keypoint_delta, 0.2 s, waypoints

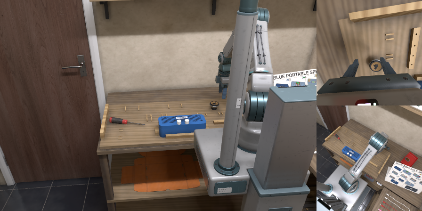R 361 710 1385, 1 100 4, 4 4 -100, 65. Base. Camera 820, -1 49 87, 100 2 0

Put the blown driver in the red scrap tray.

R465501486496503492500497492
